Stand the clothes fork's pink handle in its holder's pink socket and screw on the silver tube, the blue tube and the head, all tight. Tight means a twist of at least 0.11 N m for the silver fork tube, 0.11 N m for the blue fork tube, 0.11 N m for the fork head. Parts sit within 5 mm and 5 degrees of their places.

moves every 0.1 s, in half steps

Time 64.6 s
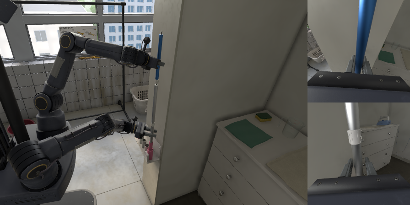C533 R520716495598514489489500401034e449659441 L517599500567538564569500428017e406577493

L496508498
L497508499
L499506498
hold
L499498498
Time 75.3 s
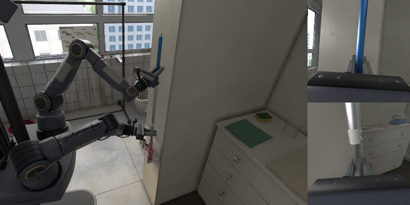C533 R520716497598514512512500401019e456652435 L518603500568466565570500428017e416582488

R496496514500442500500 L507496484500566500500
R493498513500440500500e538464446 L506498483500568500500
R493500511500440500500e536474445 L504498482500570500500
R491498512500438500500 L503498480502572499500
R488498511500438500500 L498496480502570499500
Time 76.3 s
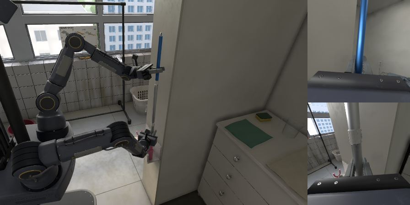C533 R514716503530514594595500470019e472644409 L519603492581465453449499414017e403584514

R486498499500446500500e498534513 L488498486503562501500
R487500498500456500500 L489500493501550502500
R492498498500474500500 L491500492500532500500
R495496496500488500500
hold
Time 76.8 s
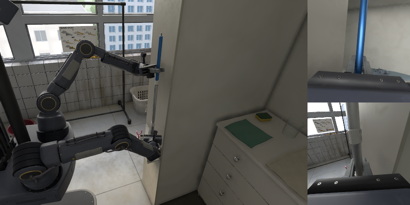C533 R512716503497514599600500503019e471650412 L517604490558466426421499439017e412592517

R498496497 L496496498
R499498498
hold
hold
R498498497
hold
R499498498
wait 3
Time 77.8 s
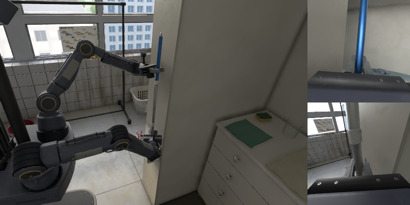C533 R512716503497514599600500503019e471651412 L517603490558466426421500439017e412592517

R498498497500502500513 L498496497500498500513
R500496496502506499500 L499496498500494500500
R502496496502516499500 L502496499502484499500
R507496496502526499500 L504498502500470500500
R510496497500542500500 L506498506500452500500
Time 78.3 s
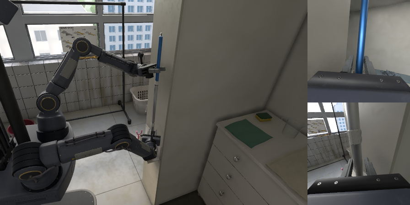C533 R514716503513513598599500487032e472648410 L518603491570465437433500426030e408589516

R511496496500554500500 L508498509500438500500
R510496494500558500500e498484501 L506498510500432500500
R512498493500560500500e489488525 L505500513500432500500
R512500493500560500500 L503500514501432502500
R512500489500560500500 L501500513501432502500
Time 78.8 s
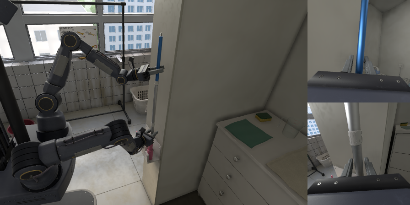C533 R517716502562514577578501437032e471643412 L520603495593465490489500401030e399580509

R511498487500562500500 L499500514500432500500
R510496485499564498500 L497500515500430500500
R508498486499562498500 L495498516500430500500
R507496484501562497500 L492498514500430500500
R505496484502562499500 L489498513499428498500
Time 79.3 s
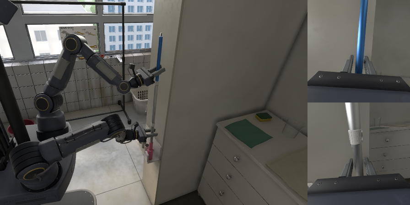C533 R519716498594514530531500405032e462648428 L519603499581466548552500414030e408580496

R502496483502560499482 L488496511499430498482
R500496484500552500500 L488498507500440500500
R499496487499540498500 L489498504500456500500
R499496494501522497500 L493496499501476497500
R499496498502502499500 L496496498501496497500
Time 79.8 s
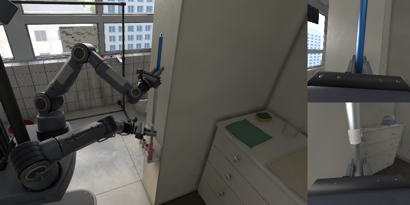C533 R520716495599514496496500400019e453658438 L517603501555466576581500441017e421585484

R499496503502486499500 L501496497499514498500
R498496505502476499500 L504496495499528498493
R499496510500460500492 L506496490502546499500
R498496513500446500500e541456451 L508496486502562499500
R493498513500440500500e542460444 L507498484500568500500
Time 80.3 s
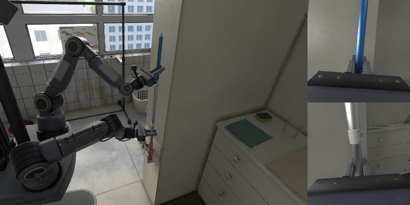C533 R519716498596514525525500403019e460650430 L518603500577466554558500418017e412581492

R493498513500438500500 L506498483500570500500
R493498511500438500500 L503498480500570500500
R490498510500440500500 L500498479500570500500
R488498511500440500500 L498498480502570499500
R487498510500440500500 L497498483502568499500
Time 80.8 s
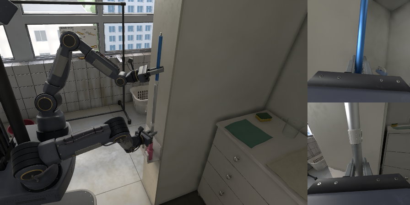C533 R517716501567514573574500433019e469642416 L520603495594465496496499400017e400579506

R486498508500440500500 L496498481500568500500
R487496505502438499500 L494496481502570499500
R486498503502438499500 L490498483502570499500
R485498502500440500500 L489500485500568500500
R486498499500448500500 L488500486501560502500
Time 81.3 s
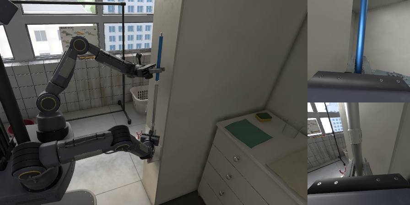C533 R513716503512514598599500488019e473646407 L518603491569465437432499426017e406588516

R487498498500458500500 L488500491503548501500
R492498498500476500500 L492500493502528499500
hold
hold
hold
